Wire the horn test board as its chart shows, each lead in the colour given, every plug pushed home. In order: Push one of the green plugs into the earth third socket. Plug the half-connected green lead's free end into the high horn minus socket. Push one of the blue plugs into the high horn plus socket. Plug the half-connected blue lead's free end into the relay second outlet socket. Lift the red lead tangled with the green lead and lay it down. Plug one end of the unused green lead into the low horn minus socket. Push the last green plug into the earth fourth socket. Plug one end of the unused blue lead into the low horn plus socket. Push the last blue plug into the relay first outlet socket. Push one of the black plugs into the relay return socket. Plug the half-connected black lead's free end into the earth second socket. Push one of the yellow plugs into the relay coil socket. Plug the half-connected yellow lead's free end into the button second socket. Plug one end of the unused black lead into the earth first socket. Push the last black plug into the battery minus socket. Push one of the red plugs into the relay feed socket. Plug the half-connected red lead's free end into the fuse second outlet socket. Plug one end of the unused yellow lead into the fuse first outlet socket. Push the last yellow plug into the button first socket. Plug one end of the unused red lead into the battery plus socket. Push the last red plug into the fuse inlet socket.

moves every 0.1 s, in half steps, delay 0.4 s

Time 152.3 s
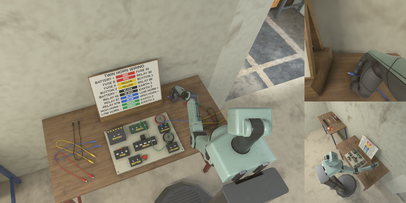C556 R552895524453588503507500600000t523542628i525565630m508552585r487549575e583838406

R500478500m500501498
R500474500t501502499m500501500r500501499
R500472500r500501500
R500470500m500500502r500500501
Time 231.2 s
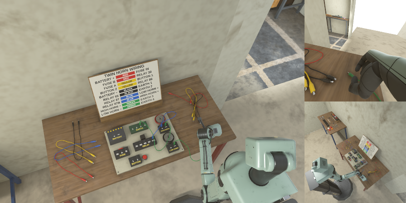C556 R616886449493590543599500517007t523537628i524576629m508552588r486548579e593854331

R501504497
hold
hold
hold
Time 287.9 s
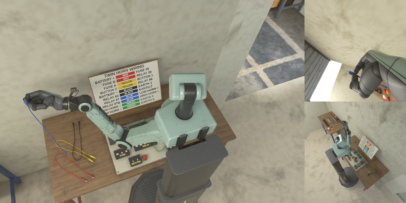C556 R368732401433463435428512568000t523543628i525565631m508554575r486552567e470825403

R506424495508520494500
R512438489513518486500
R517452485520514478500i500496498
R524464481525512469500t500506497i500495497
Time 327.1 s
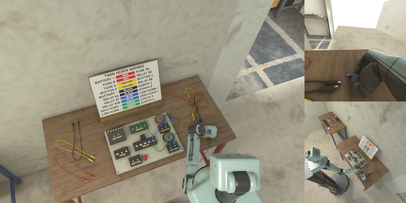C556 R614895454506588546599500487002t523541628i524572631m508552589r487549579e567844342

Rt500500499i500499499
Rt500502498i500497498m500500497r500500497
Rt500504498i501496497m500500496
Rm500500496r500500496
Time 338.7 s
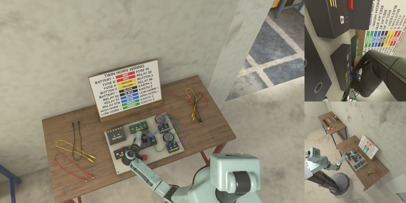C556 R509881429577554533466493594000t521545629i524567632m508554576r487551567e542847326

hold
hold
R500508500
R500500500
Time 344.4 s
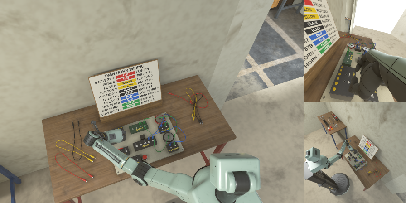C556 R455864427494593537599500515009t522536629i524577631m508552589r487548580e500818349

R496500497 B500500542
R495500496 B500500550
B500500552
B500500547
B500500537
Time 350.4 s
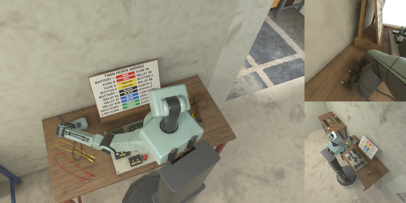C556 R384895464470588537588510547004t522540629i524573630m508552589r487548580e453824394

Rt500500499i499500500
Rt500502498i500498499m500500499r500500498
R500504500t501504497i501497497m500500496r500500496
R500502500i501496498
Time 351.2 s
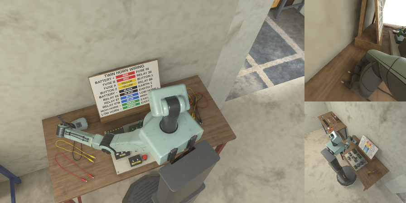C556 R384895464470588537588510547000t522543627i525567629m508552586r487548576e453824394

R500478500m500501497
R502474499t501502499i501498499m500501499r500502499
R500472500i500498499r500501500
R500472500m500500501
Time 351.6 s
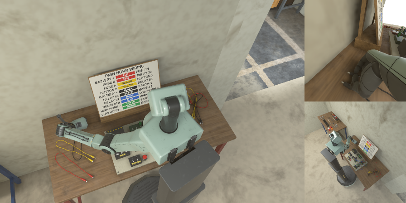C556 R383893464470588537588510547000t522543628i525567630m508553581r487549572e454825394

R500476500
R500482500t500502500
hold
hold
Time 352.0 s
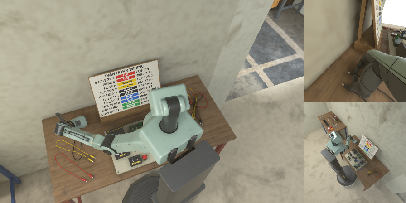C556 R384887464470588537588511547000t523543628i525567630m508553580r487550571e455826393

hold
R500492496504500503500t501504498i501496498
R503482489509502504500m500500498r500501498
R507470478518506509500m500500497
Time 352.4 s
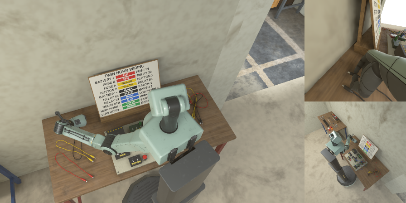C556 R384885464470588537588510547000t522543629i525567630m508553580r487550571e455826393

R508460469524508512500t500504499r500501497
R508448460531510516500i501495497m500501498
R508442455534512518500t501506498i501494497
R510438454537512519500t501507497i501493496
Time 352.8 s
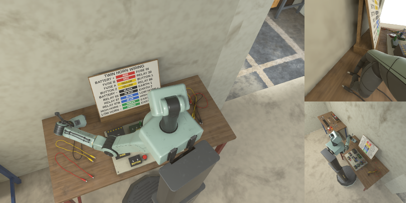C556 R384881462467584544588510546000t523543628i525567630m508553578r487551570e458829390

R511434456538510516500t501508496i501492496m500500499
R510430459539510514500i501491495
R509426461538508512500t502509496i502491495r500500499
R510424463537506510500
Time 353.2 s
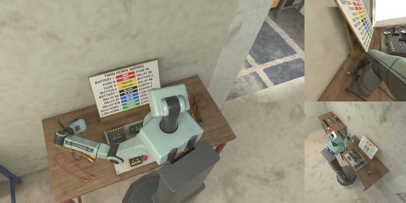C556 R386868454462566565590512542000t522543629i525567630m508554577r486551568e464835381

R511422465536506508500t501509496
R512422467536506508500
R510420468536504508500
R510420468536504508500
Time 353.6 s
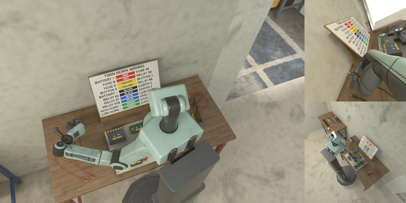C556 R388851446460542582591509540000t522543629i525567630m508554576r487551567e468838375

R512420467536504508500
R510418468535504507500
R509418470533502508500
R509416473529502508500
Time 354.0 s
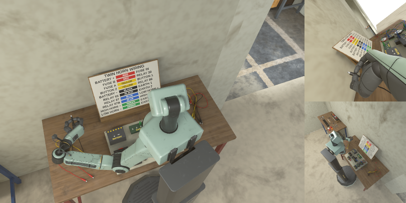C556 R391832439461517591592505538000t522543629i525567630m508554576r487551567e469839371

R509416478525502509500
R506414481522504509500
R505414484520504508500
R505412484518502509500
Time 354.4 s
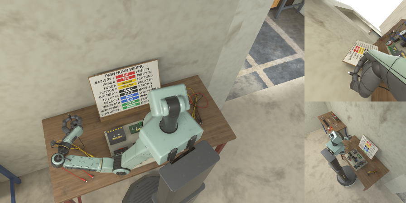C556 R393813432463494593593501538000t522543629i525567630m508554576r487551567e470839368

R505414484518502509500
R506412486518502509500
R506412486516502510500
R506414486515504508500
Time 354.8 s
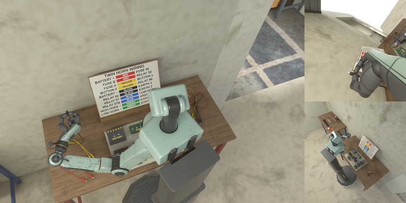C556 R395794429465479591593502536000t522543629i525567630m508554576r487551567e467837368

R504414487515502508500
R503414489512502505500
R504412491509502504500
R503412492507500501500
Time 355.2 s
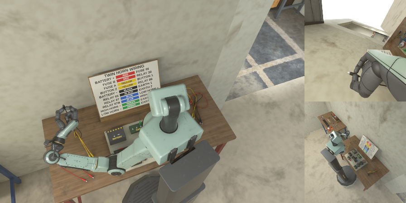C556 R396774425469466589594504534000t522543629i525567630m508554576r487551567e461834367

R502412495504500500500
R503412496
R503412496
R502412495502500499500
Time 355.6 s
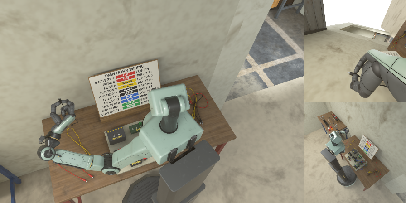C556 R397754423471459587594504534000t522543629i525567630m508554576r487551567e454829367

R502412495
R503412496498500496500
R503416496491500496500
R503420496480498492500
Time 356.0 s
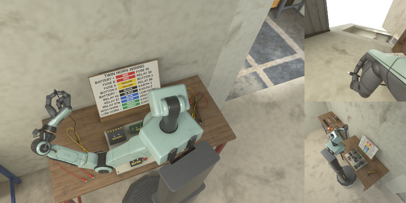C556 R397735422471459586594504533000t522543629i525567630m508554576r487551567e445821366

R501424497471498488500
R500430500461500486500
R500436500456500485500t502506498i501493496
R501444502456500485500t502505498
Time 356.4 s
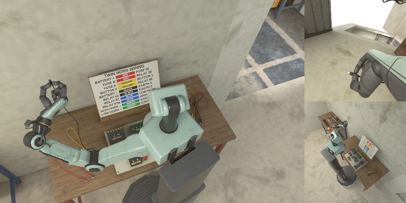C556 R398716421470467589594503533000t522543629i525567630m508554576r487551567e435809364

R501450502461500486500t502506497
R501462502470500491500t501507496i501492495
R501474502480498492500t501507497
R501486502489498497500t501506497i501493496
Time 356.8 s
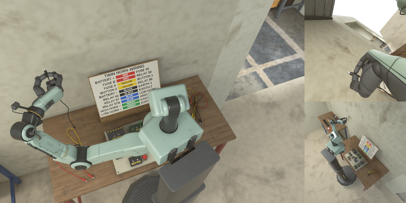C556 R397704421468500595595502532000t523543629i525566630m508554576r487551567e422786360

Rt501503499i501496498
R500500500
hold
R500500500
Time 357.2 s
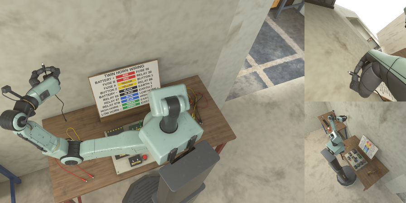C556 R398698422468518593595502532000t523543629i525566630m508554576r487551567e418772360

hold
hold
hold
hold
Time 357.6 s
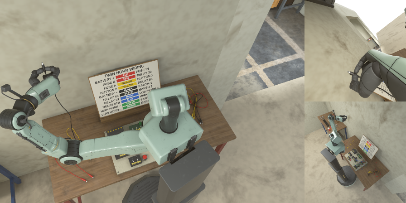C556 R397698422468518593595502532000t523543629i525566630m508554576r487551567e418772360

hold
hold
hold
hold
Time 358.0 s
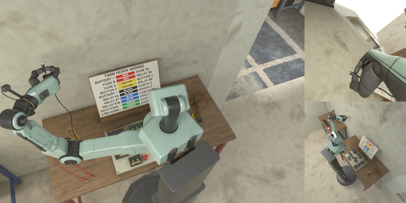C556 R397698422468517593595502532000t523543629i525566630m508554576r487551567e418772360

hold
hold
hold
hold
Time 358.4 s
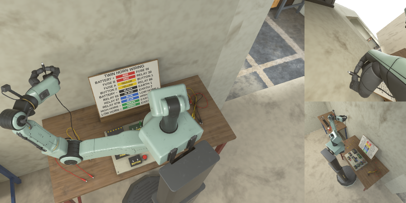C556 R397698422468517593595502532000t523543629i525566630m508554576r487551567e418772360

hold
hold
hold
hold
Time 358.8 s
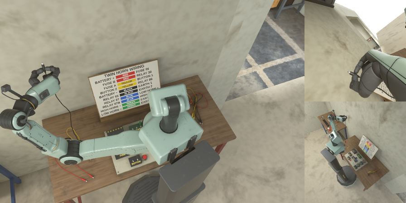C556 R397698422468517593595502532000t523543629i525566630m508554576r487551567e418772360

hold
hold
hold
hold
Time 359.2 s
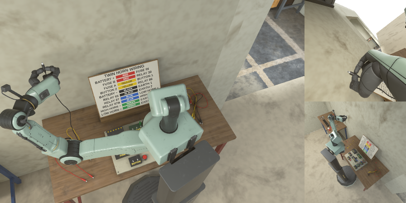C556 R397698422468517593595502532000t523543629i525566630m508554576r487551567e418772360

hold
hold
hold
hold
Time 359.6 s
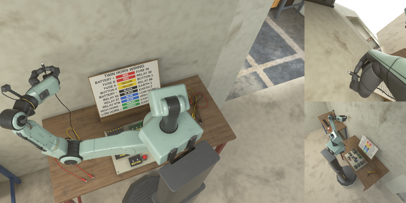C556 R397698422468517593595502532000t523543629i525566630m508554576r487551567e418772360

hold
hold
hold
hold
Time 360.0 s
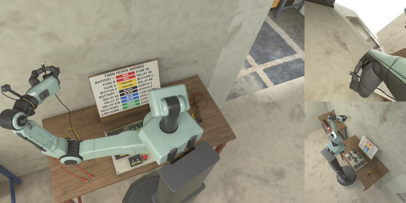C556 R397698422468517593595502532000t523543629i525566630m508554576r487551567e418772360

hold
hold
hold
hold
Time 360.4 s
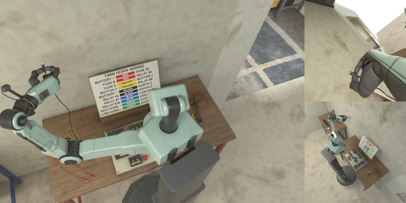C556 R397698422468517593595502532000t523543629i525566630m508554576r487551567e418772360

hold
hold
hold
hold
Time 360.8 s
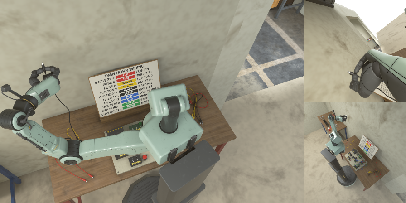C556 R397698422468517593595502532000t523543629i525566630m508554576r487551567e418772360

hold
hold
hold
hold
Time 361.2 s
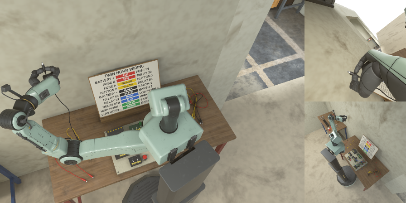C556 R397698422468517593595502532000t523543629i525566630m508554576r487551567e418772360

hold
hold
hold
hold
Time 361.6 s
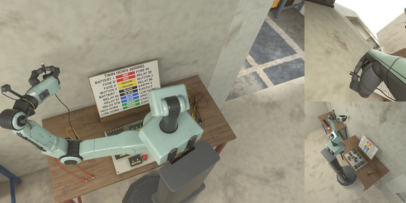C556 R397698422468517593595502532000t523543629i525566630m508554576r487551567e418772360

hold
hold
hold
hold
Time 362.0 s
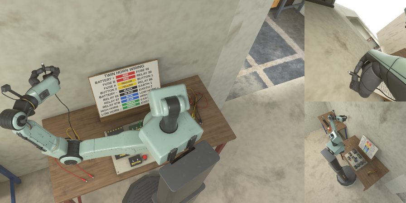C556 R397698422468517593595502532000t523543629i525566630m508554576r487551567e418772360

hold
hold
hold
Rt500503499i501495497
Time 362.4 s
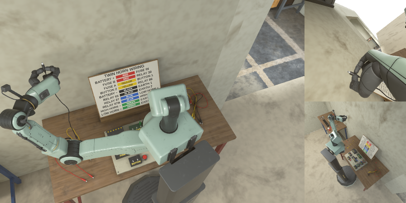C556 R397698422468517593595502532000t523543629i525566630m508554576r487551567e418772360

hold
hold
hold
hold
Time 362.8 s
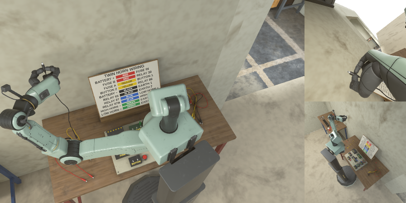C556 R397698422468517593595502532000t523543629i525566630m508554576r487551567e418772360

hold
hold
hold
hold
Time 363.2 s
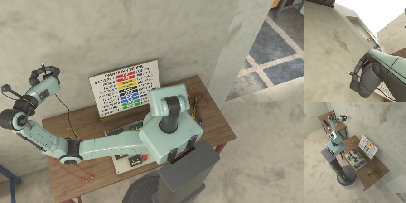C556 R397698422468517593595502532000t523543629i525566630m508554576r487551567e418772360

B494500500
B481500500
B468500500
B458500501
B451500501
